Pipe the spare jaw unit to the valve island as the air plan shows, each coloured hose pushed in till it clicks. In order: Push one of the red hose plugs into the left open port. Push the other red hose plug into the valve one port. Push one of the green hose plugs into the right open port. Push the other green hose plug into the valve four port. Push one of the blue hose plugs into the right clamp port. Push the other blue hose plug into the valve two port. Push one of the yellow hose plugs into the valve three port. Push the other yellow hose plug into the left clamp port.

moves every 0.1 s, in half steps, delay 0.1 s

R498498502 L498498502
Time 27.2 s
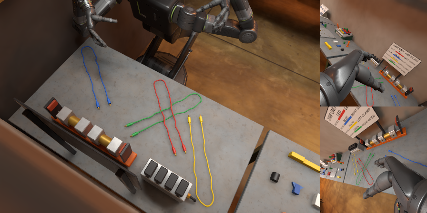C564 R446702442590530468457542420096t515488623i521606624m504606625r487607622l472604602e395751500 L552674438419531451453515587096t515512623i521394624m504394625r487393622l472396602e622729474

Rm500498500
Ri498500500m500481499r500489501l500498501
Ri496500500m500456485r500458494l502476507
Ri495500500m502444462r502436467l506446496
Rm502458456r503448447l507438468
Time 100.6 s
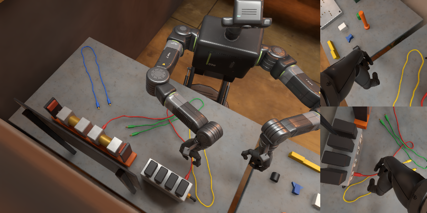C564 R538745304518582445440553560014t518526606i517568608m506543574r490540566l479539560e502701377 L595743305453588505432461562015t517474607i517432608m506457574r490460566l478461560e672707347

L484532528466514485500
L484532528466512485500
L486532528466512487500
L485532526469512489500
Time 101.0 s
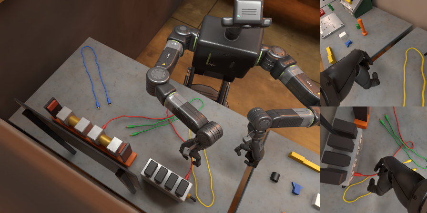C564 R538745304518582445440553560014t518526606i517568608m506543574r490540566l479539560e502701377 L593750310462592487436484575015t517474607i517432608m506457574r490460566l478461560e672708347

L488526521475510491500
L491516514485506495500
L496506509493502497500
L499500504
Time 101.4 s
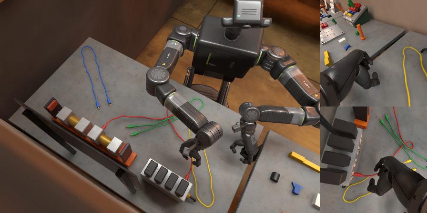C564 R538745304518582445440553560014t518526606i517568608m506543574r490540566l479539560e502701377 L591755313466591475440500580015t517474607i517432608m506457574r490460566l478461560e670710346

hold
hold
hold
B500499499
B500495492
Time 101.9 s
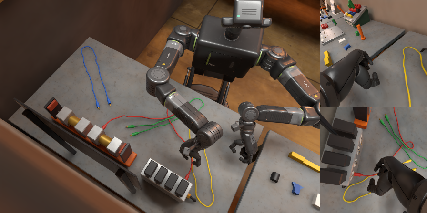C564 R538745304518582445440553560014t518526606i517568608m506543574r490540566l479539560e502701377 L591755313466591475440500580015t517474607i517432608m506457574r490460566l478461560e670710346

B500486480
B500476465
B499467452
B499459441
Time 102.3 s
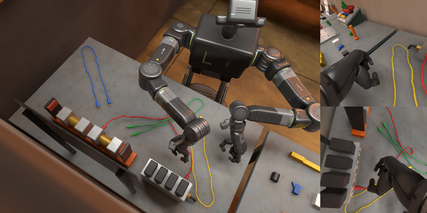C564 R516745312512582444446553565014t518526606i517568608m506543574r490540566l479539560e486701389 L570755316464591478448499585015t517474607i517432608m506457574r490460566l478461560e650710341

B499454433
B498450427
B497450426
B497451428
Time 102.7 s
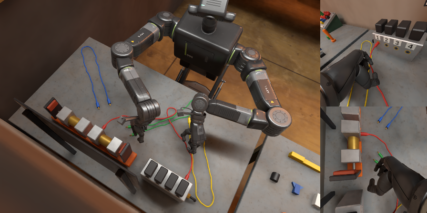C564 R469745337501582442461554575014t518526606i517568608m506543574r490540566l479539560e457701418 L523755330460591486466500594015t517474607i517432608m506457574r490460566l478461560e608710338

B498454432
B499458439
B499466450
B499474462
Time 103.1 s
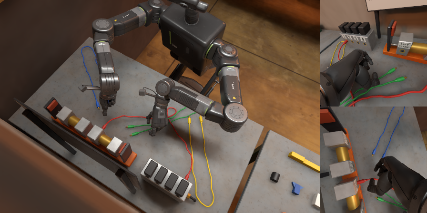C564 R434745367491581443475554581014t518526606i517568608m506543574r490540566l479539560e437701449 L485755350459591493484500599015t517474607i517432608m506457574r490460566l478461560e571710342

R508498498500500502500 B500484476
hold
L505498495500500502500
hold
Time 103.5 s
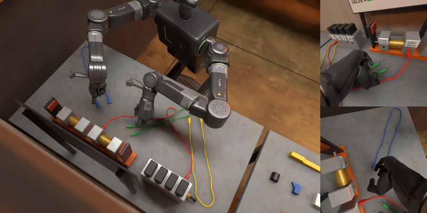C564 R428745375488581443478554582014t518526606i517568608m506543574r490540566l479539560e433701456 L478755356458591495488500599015t517474607i517432608m506457574r490460566l478461560e563710344

L500498502
hold
hold
hold
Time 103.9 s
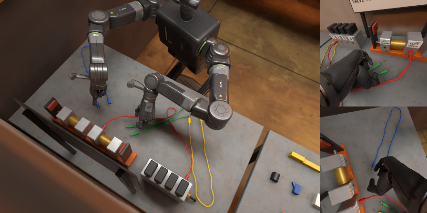C564 R428745374488582443478553582014t518526606i517568608m506543574r490540566l479539560e433701456 L478755355458591495488500599015t517474607i517432608m506457574r490460566l478461560e563710344

hold
R499498504
R491496514495492497500
R482494529490484492500
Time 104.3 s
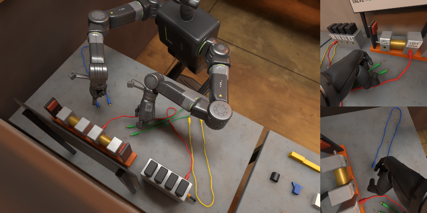C564 R427745375489581443477554581014t518526606i517568608m506543574r490540566l479539560e432701457 L478755355458591495488500599015t517474607i517432608m506457574r490460566l478461560e563710344

R470492542487478489500
R464492549484472485500
R461492552484470483500
R463492552484470483500
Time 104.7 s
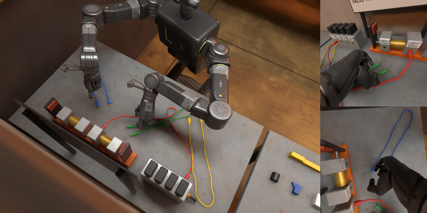C564 R421744383508575434469565570014t518526606i517568608m506543574r490540566l479539560e422704473 L478755355458591495488500599015t517474607i517432608m506457574r490460566l478461560e563710344

R463492552486470483500
R463492552488468482500
R462494550487468480500
R462492548489470480500
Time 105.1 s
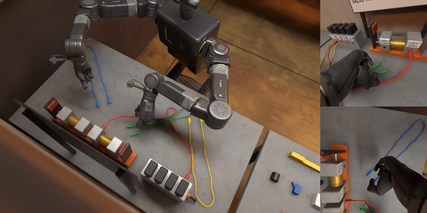C564 R414742393532566432464575556014t518526606i517568608m506543574r490540566l479539560e417709487 L478755356458591495488500599015t517474607i517432608m506457574r490460566l478461560e563710344

R462492548491470479500
R462492548491470479500
R464494547493470479500
R467494544493470479500
